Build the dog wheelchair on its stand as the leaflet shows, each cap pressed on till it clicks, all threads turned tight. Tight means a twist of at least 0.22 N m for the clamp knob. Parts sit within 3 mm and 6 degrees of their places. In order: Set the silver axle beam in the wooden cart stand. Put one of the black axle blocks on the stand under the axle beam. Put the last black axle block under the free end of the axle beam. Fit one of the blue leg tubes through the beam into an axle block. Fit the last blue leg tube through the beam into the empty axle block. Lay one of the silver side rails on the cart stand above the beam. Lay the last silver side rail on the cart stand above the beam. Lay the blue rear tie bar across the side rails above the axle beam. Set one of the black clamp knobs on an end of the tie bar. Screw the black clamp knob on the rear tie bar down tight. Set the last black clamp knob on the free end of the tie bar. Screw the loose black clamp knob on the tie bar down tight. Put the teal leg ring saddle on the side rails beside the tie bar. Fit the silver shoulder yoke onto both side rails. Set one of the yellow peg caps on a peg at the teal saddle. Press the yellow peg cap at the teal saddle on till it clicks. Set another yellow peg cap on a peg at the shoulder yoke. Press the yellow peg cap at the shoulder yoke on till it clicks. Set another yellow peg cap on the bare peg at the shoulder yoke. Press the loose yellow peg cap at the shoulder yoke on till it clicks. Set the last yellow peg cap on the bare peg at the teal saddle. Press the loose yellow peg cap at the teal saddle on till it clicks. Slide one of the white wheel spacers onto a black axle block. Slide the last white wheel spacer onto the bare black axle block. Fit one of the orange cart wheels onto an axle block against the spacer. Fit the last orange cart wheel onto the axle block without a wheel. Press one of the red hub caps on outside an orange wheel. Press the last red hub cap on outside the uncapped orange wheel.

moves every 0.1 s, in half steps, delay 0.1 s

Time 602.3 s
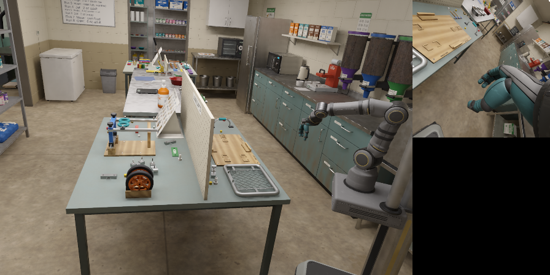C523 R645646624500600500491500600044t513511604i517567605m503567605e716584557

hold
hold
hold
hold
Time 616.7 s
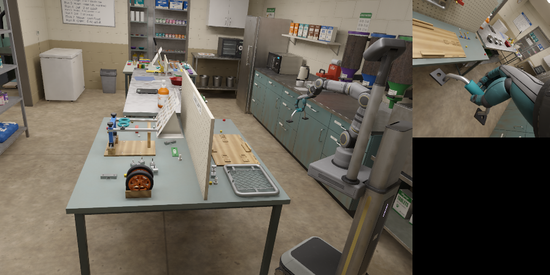C523 R663630700500600500442500582017t513523604i518554605m503553605e716584615

B436546441
B437546442
B438546443
B438545443
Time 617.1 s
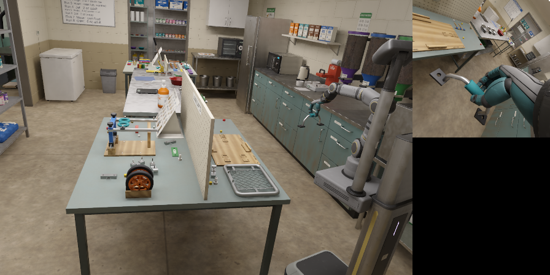C523 R679630674500600500459500591017t513523604i518554605m503553605e714584576

B439544444
B440543445
B442543445
B444543446
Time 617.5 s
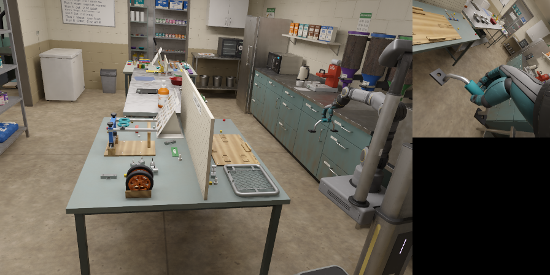C523 R690630653499600498474501597017t513523604i518554605m503553605e706584547

B445541450
B446538452
B449535454
B451533456
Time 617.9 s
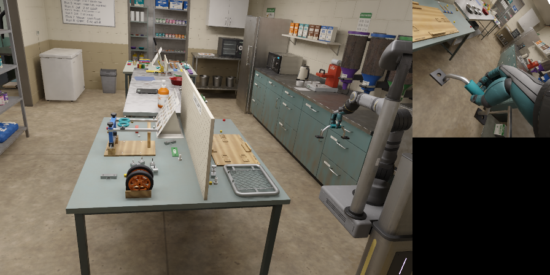C523 R692629628500600499488501599017t513523604i518554605m503553605e695585522

B454531459
B456530461
B459528463
B462526465
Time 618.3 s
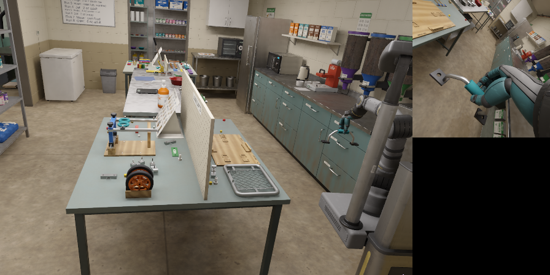C523 R692629608500600500499500600017t513523604i518554605m503553605e684585503

B466524468
B469523471
B471520474
Rt499512497i500495499m500493497 B474517477
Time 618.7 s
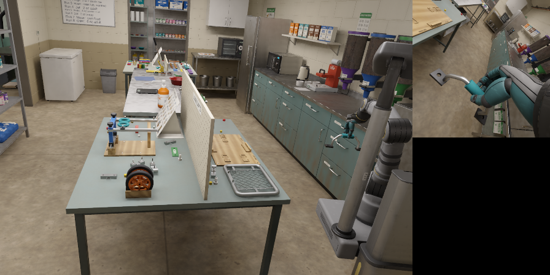C523 R692630596500600500508501600017t513523604i518554605m503553605e675584493

B478514481
B482512485
B486510488
B489507490
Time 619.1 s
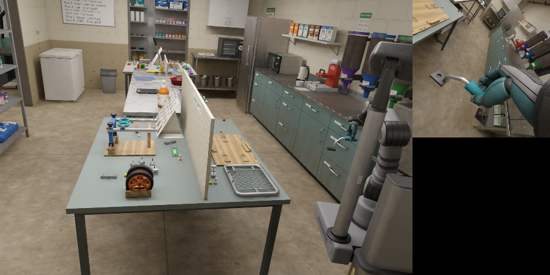C523 R691630588500600500513500599017t513523605i518554605m503553605e670584486

B493504494
hold
B498502499
B497505498
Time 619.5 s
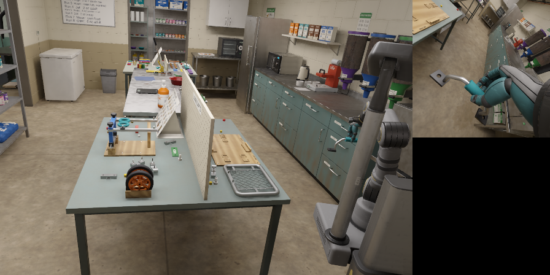C523 R691630586500600500514500599017t513523605i518554605m503553605e668584485

B494510497
B491515496
B487519494
B485523493
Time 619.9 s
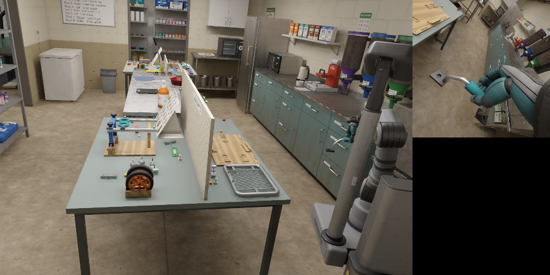C523 R686630583500600500515500599017t513523605i518554605m503553605e662584482

B483527492
B480532491
B477536489
B475539488
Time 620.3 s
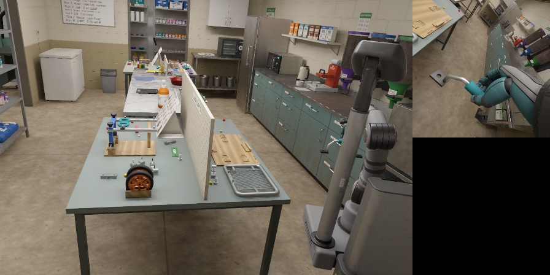C523 R675630577500600500518500598017t513523605i518554605m503553605e648584476

B473542487
B471545486
B469549485
B467554486
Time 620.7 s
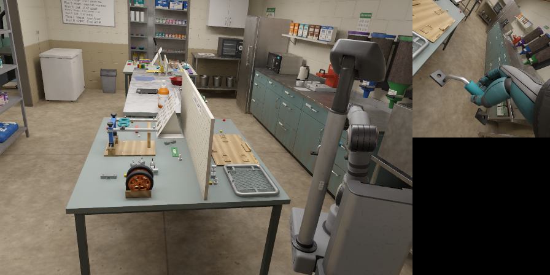C523 R660629568500600500522500598017t513523605i518554605m503553605e634584471

B465557485
B465557483
B463558482
B462560481
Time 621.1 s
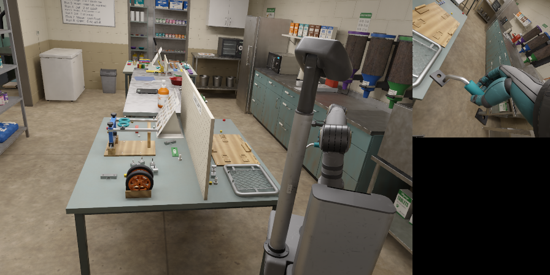C523 R637629558500600500527500596017t513523605i518554605m503553605e603583462

B461562481
B461563481
B460565480
B459566480
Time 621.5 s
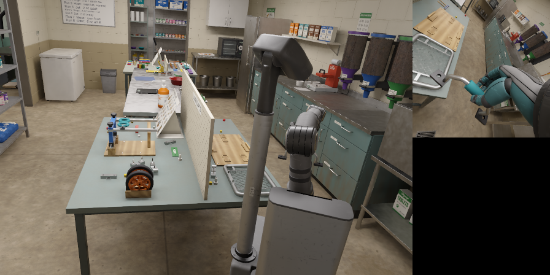C523 R615629549500600500531500595017t513523605i518554605m503553605e581583456

B459565480
B459566481
B458566480
B459566480
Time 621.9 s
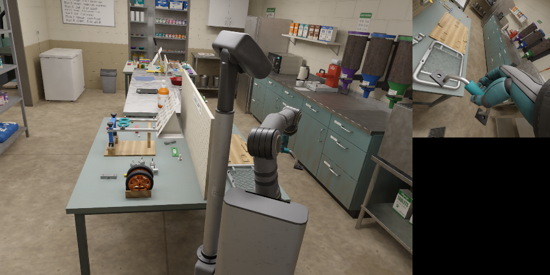C523 R586629539500600500537500593017t512523605i518554605m503553605e540584446

B460565481
B461563481
B461561481
B462560482
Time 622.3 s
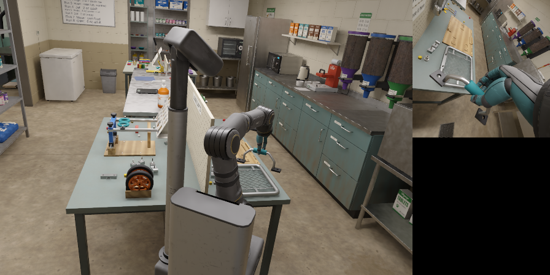C523 R564630533500600500542500591017t512523605i518554605m503553605e517584443

B463559483
B465556483
B467553484
B468550485
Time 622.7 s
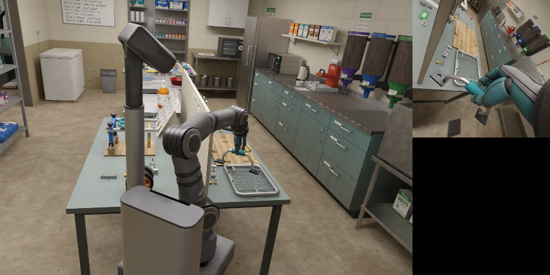C523 R540630527500600500546500589017t512523605i518554605m503553605e489584440

B470547486
B472544487
B474541488
B477537489
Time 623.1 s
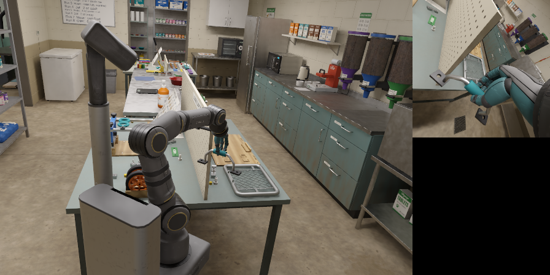C523 R519630523500600500550500586017t512523605i518554605m503553605e460584438

B479533490
B481529491
B484525492
B487521494
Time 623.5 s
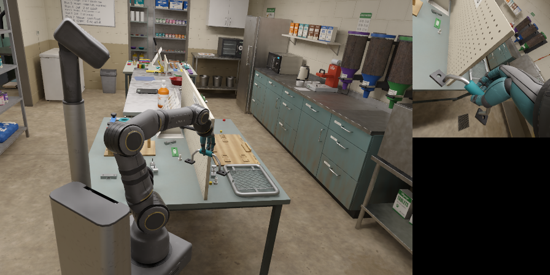C523 R507629521500600500553500585017t512523605i518554605m503553605e446584438

B489517495
B492513496
B495508497
hold
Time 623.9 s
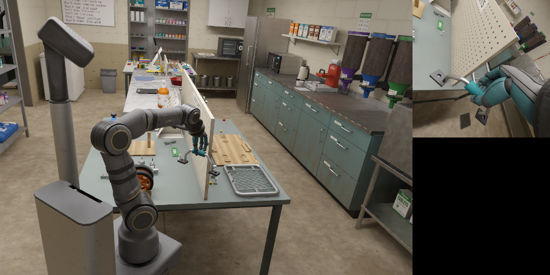C523 R501629521500600500554500584017t512523605i518554605m503553605e439584438

B498504501
B495509504
B490517508
B486525511
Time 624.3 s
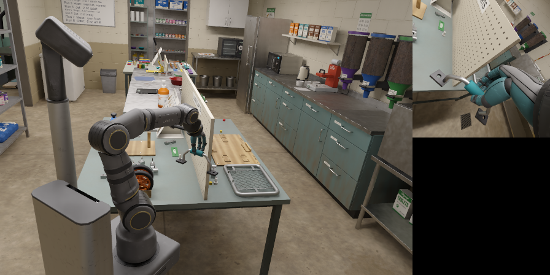C523 R499630521499600500553501585017t512523605i518554605m503553605e437584438

B482532513
B478539515
B475545518
B472550521
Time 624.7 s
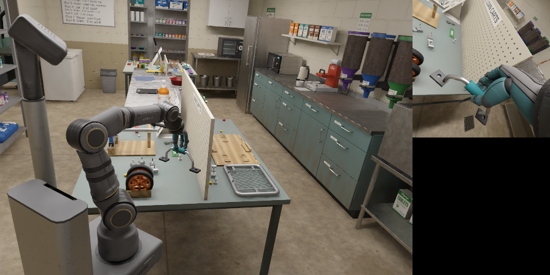C523 R479630524500600500550501587017t512523605i518554605m503553605e422584438

B469554523
B467557524
B465560525
B464562526
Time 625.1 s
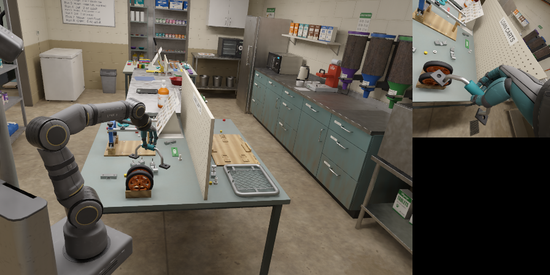C523 R441630527500600500543500590017t512523605i518554605m503553605e389584437

B463564526
B463564526
B464563526
B465561526
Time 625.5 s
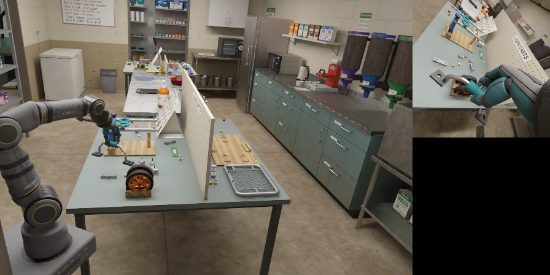C523 R407630527500600500537500593017t512523605i518554605m503553605e365584435

B467558524
B469554522
B472550521
Rt501512497 B475545519
